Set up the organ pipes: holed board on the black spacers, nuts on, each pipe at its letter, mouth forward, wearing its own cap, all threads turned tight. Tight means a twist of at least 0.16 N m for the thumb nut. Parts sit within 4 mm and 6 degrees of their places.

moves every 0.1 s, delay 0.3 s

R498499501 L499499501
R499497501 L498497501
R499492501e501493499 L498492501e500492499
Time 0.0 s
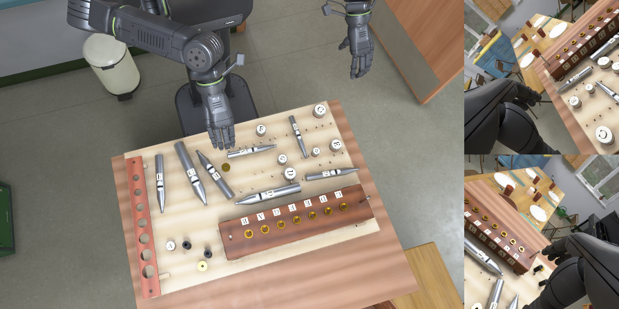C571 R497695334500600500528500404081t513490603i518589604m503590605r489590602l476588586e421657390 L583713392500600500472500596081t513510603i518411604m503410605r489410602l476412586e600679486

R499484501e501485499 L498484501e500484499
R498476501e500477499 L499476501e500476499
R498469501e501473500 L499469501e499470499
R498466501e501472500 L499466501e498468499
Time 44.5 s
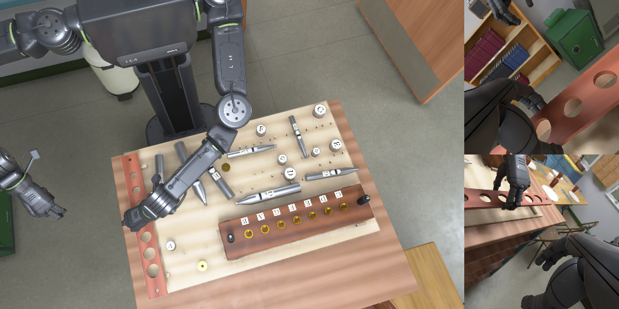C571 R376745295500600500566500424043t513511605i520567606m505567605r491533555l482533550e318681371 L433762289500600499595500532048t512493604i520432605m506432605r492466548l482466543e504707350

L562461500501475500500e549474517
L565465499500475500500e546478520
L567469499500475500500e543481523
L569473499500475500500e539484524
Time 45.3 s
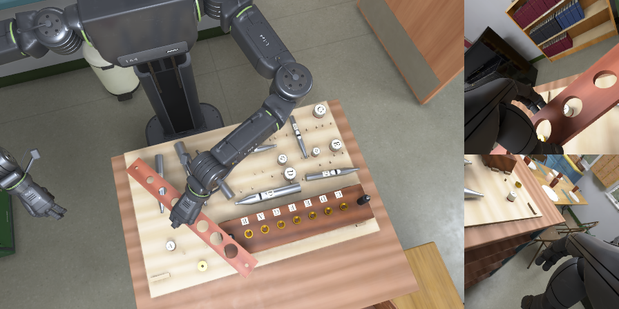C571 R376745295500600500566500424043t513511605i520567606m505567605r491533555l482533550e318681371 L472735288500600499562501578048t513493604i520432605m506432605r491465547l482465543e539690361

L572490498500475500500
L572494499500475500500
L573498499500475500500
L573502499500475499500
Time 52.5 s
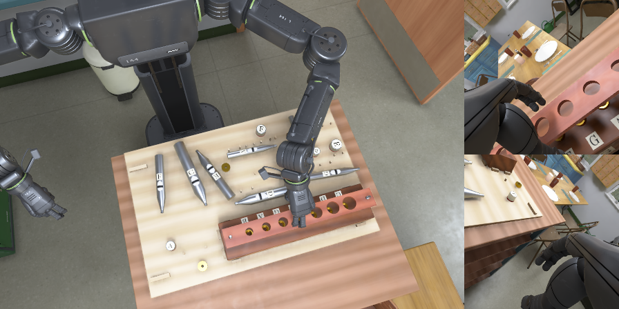C571 R376745295500600500566500424043t513511605i520567606m505567605r491533555l482533550e318681371 L540740292499600500470500595062t512498604i520424605m506423605r492466555l482467550e560690386

L454521545501494500500
L454522544501494500500e495506492
L454524544500493501500e491499484
L454526543500493501500e488489475
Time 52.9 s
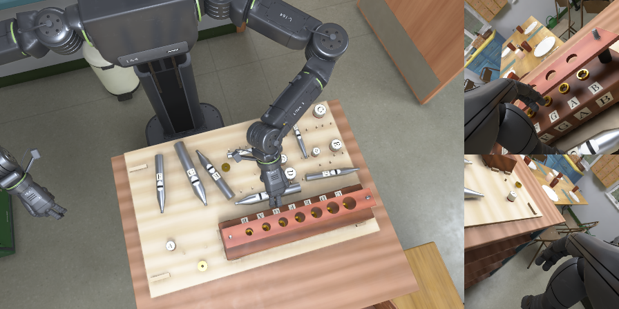C571 R376745295500600500566500424043t513511605i520567606m505567605r491533555l482533550e318681371 L525745306500600499463501593062t512498604i520424605m506423605r492466555l482467550e562692389

L455529542501494500500e480478462
L458531540501494500500e468469450
L467531534501494499500e465469450
L479527525e467478460
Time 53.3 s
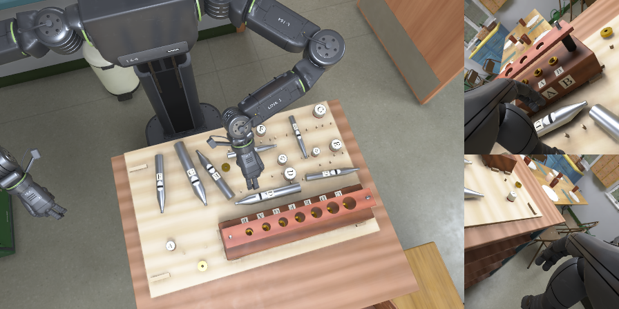C571 R376745295500600500566500424043t513511605i520567606m505567605r491533555l482533550e318681371 L509753320500600499456501590062t512498604i520424605m506423605r492466555l482467550e560693385

L489520516501497499500e478489475
Le487496487
L499505504
hold
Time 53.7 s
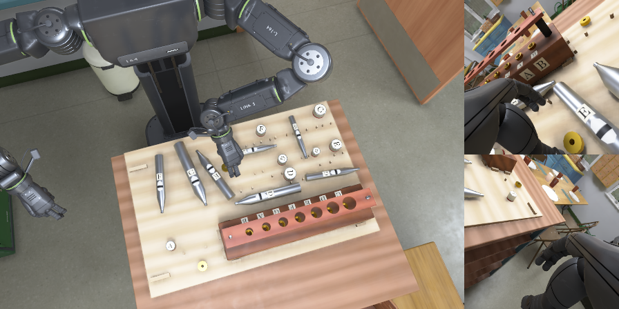C571 R376745295500600500565500424043t513511605i520567606m505567605r491533555l482533550e318681371 L496763331500600499450501587062t512498604i520424605m506423605r492466555l482467550e550684370

hold
hold
L500503501t500497500i499503500m500503500
L500507501t500495500i499506500m500505500
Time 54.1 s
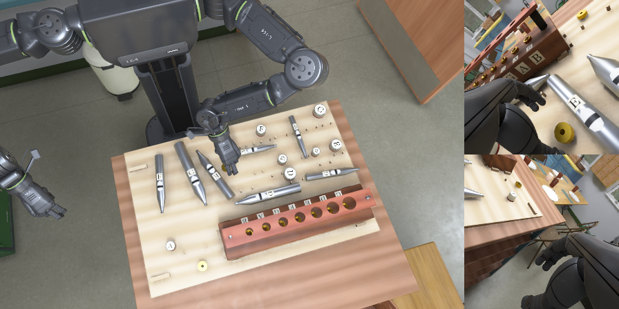C571 R376745295500600500566500424043t513511605i520567606m505567605r491533555l482533550e318681371 L495766333500600500449500586062t512498604i520424605m506423605r492466555l482467550e547683367

L501509502500500501500t500495500m500505500
L501510502t500495500i500505500m500505500
Lt500495500i500504500m500505500
L501505501t500497500i500501500m500501500
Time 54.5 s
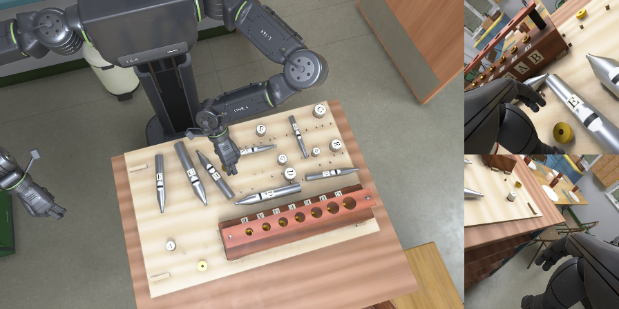C571 R376745295500600500565500424043t513511605i520567606m505567605r491533555l482533550e318681371 L495767333501600500449500586057t513496604i520426605m506426605r492466555l482467550e546684366

L501510501t501488499i500506500m500506499r500500499l501500499
L501517501t500498500i500502500m500501500r500500501l501500500
L501520501t501488498i500507499m500507499r500500499l501500499e495512497
L501518501t499504500i500498500m500499500r500500501l500500501e495510497
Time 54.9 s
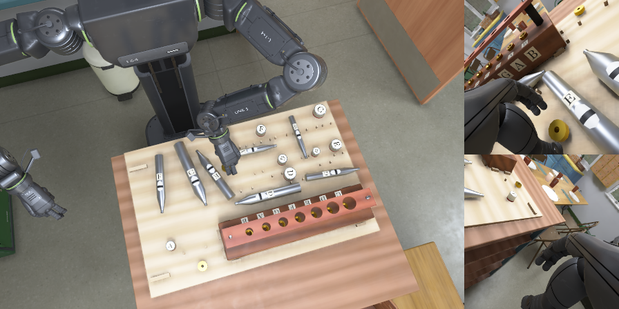C571 R376745295500600500566500424043t513511605i520567606m505567605r491533555l482533550e318681371 L495770333500600500449500586046t513490604i520431605m506431605r492466555l482467550e546686366

L500511502
L500505502m500497501
Li500499500
hold
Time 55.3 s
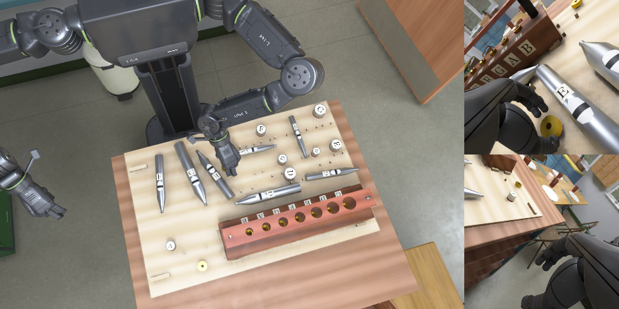C571 R376745295500600500566500424043t513511605i520567606m505567605r491533555l482533550e318681371 L495775333500600500449500586033t513482604i520436605m506436605r492466555l482467549e545689366

hold
hold
hold
L501500501
L502500501
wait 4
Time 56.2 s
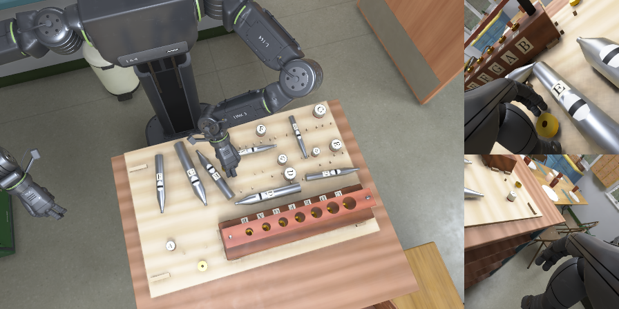C571 R376745295500600500566500424043t513511605i520567606m505567605r491533555l482533550e318681371 L495777333500600500449500586043t512488604i520433605m506433605r492466556l482467550e545690366

L500499501t500495500i500505500m500505500
hold
Lt500495500i500505500m500505500
Lt500496500i500505500m500505500
Lt500496500i500505500m500505500
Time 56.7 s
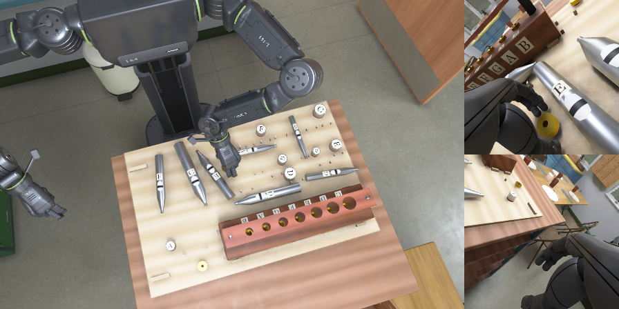C571 R376745295500600500566500424043t513511605i520567606m505567605r491533555l482533550e318681371 L495777333500600500449500586038t512486604i520435605m506435605r492466556l482467550e545690366

Li500505500m500505500
Lt500497500i500505500m500505500
Lt500501500i500505500m500501500
Lt501495499i500502499m500502499r500500499
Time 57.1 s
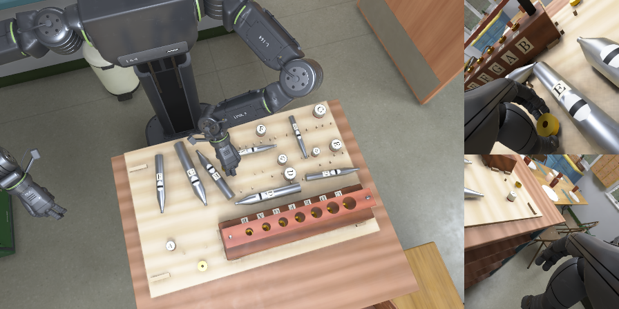C571 R376745295500600500566500424043t513511605i520567606m505567605r491533555l482533550e318681371 L495777333500600500449500586027t512481604i520441605m506441605r492466556l482467550e545690366

Lt501486497i499504499m499506498r500500498l500500498
Lt502477494i499507498m499510496r500500497
Lt502478493i499509497l501500498
Lt502478493i499512496m500512495r500500498l501499498
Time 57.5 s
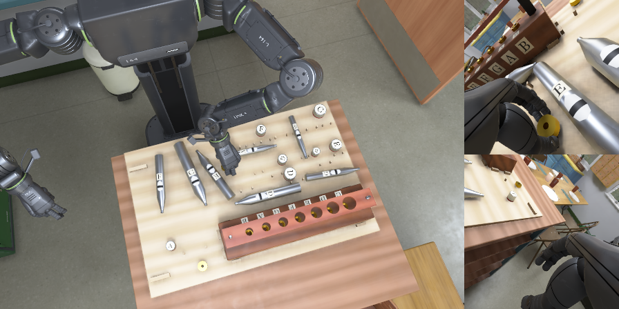C571 R376745295500600500566500424043t513511605i520567606m505567605r491533555l482533550e318681371 L495777333500600500449500586025t512482604i520444605m506443605r492466555l482467550e545690366

Lr500500498
Lr500500498l500500498
Lr500500498l500500498
hold
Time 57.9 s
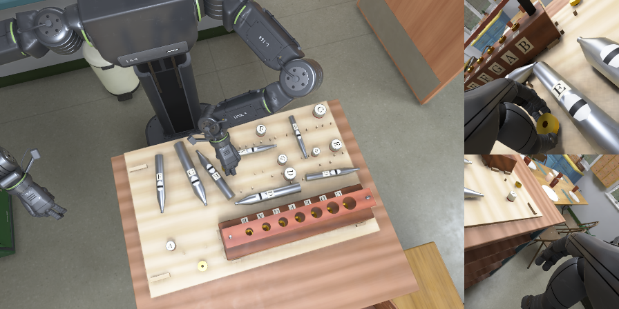C571 R376745295500600500566500424043t513511605i520567606m505567605r491533555l482533550e318681371 L495777333500600500449500586022t513479604i520444605m505444605r492466553l483466547e545690366

Lr500500498l500500498
L501498501
L501491501
L502483501r500499498l500499499
L511474498
L522469494e518474516
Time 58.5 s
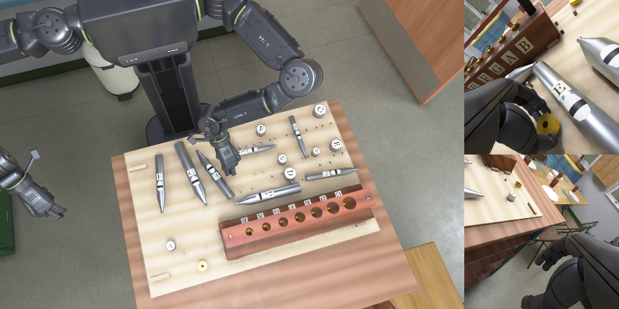C571 R376745295500600500566500424043t513511605i520567606m505567605r491533555l482533550e318681371 L495777333500600500449500586022t513479604i521444605m505444605r492466549l482466544e545690366

Re500500500 L537467490e526467526
L548467486e529466534
L556469484e530472541
L559471482e532484548
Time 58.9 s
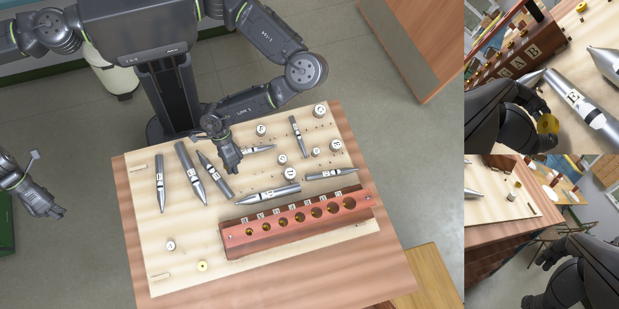C571 R376745295500600500566500424043t513511605i520567606m505567605r491533555l482533550e318681371 L498770332500600500449500586022t513479604i521444605m505444605r492465548l482465543e548685368

L560472482e530499551
L561474482e526508550
L563475482e520505544
L563477482
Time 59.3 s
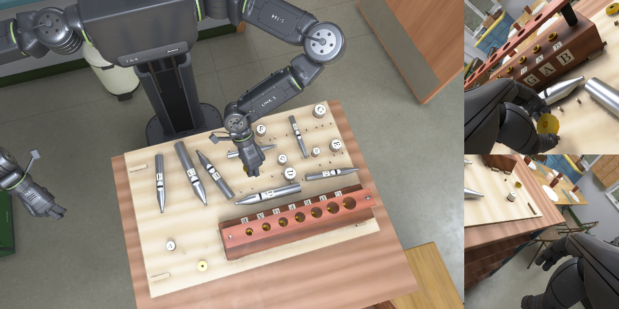C571 R376745295500600500566500424043t513511605i520567606m505567605r491533555l482533550e318681371 L515759327500600500449499586022t513479604i521444605m505444605r492465548l482465543e558675382

L563477481
L562478481
L562478481
L563479481
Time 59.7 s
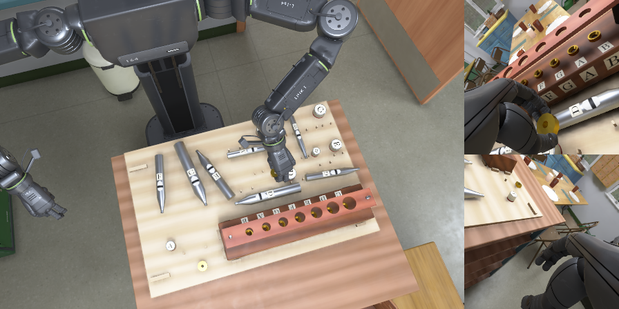C571 R376745295500600500566500424043t513511605i520567606m505567605r491533555l482533550e318681371 L536751320499600501449499586022t512479604i521444605m505444605r492465548l482465543e566677397

L563480481e500494502
L563480481e498494494
L563482481e496493489
L563484481
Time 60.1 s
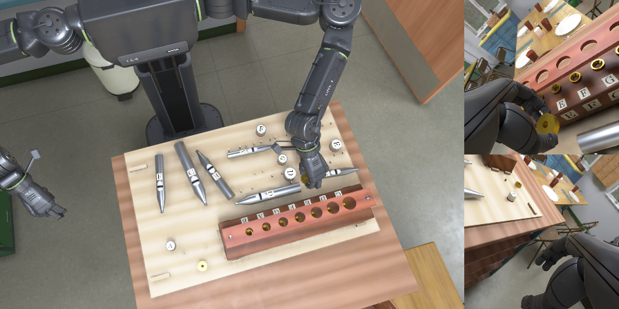C571 R376745295500600500566500424043t513511605i520567606m505567605r491533555l482533550e318681371 L557744314499600501449499586022t512479604i521444605m505444605r492465548l482465543e567675403

L562486481
L560490482
L548496485
L535503489
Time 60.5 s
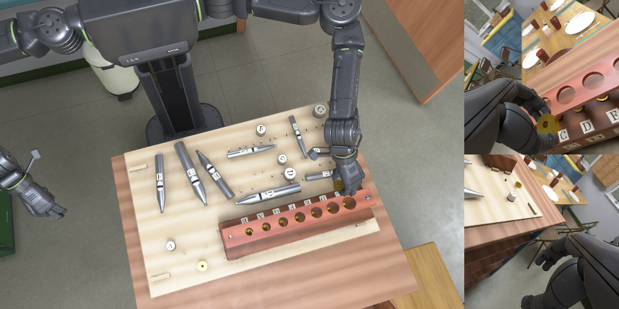C571 R376745295500600500566500424043t513511605i520567606m505567605r491533555l482533550e318681371 L579738307499600501449499586022t512479604i521444605m505444605r492465548l482465543e567673400

L519504494
L508503498499500499500
hold
hold
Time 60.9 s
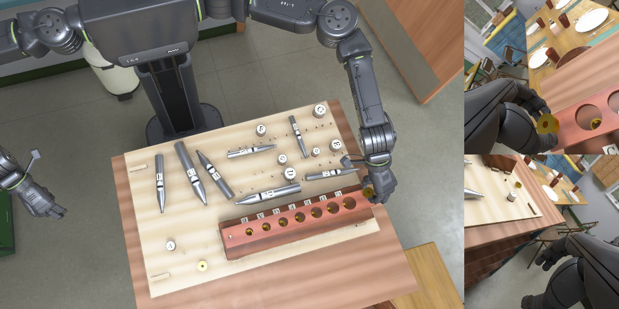C571 R376745295500600500566500424043t513511605i520567606m505567605r491533555l482533550e318681371 L596736302499600500449499586022t512479604i521444605m505444605r492465548l482465543e564676392

hold
hold
hold
hold
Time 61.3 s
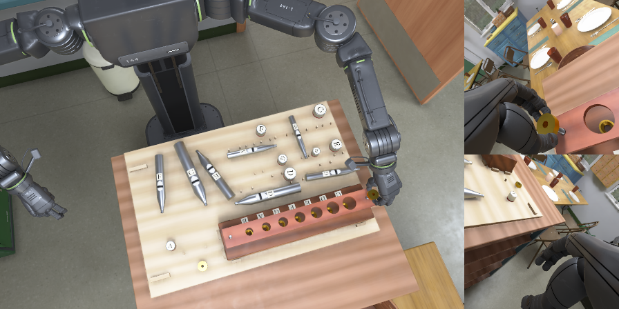C571 R376745295500600500566500424043t513511605i520567606m505567605r491533555l482533550e318681371 L599737301500600500449500586022t512479604i521444605m505444605r492465548l482465543e563677391

L498499501
hold
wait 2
L499503502
L499506502i497512496m500511496r500499499
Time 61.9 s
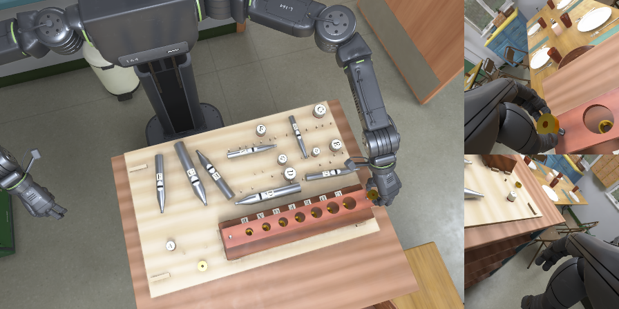C571 R376745295500600500566500424043t513511605i520567606m505567605r491533555l482533550e318681371 L598737301500600500449500586022t512479604i521444605m505444605r492465548l482465543e563677391

L499508502
L499507501
L499507501
L500506501
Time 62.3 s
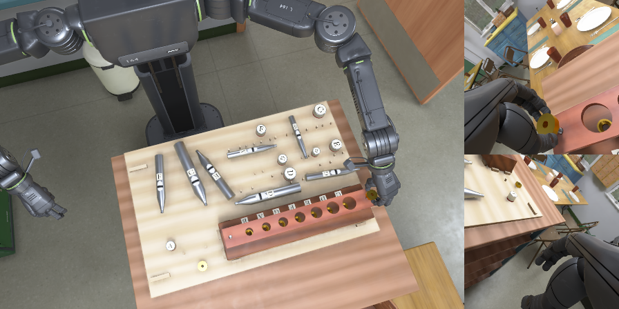C571 R376745295500600500566500424043t513511605i520567606m505567605r491533555l482533550e318681371 L598739301500600500449500586022t512479604i520444605m505444605r492465547l482465543e563677391

hold
hold
hold
hold
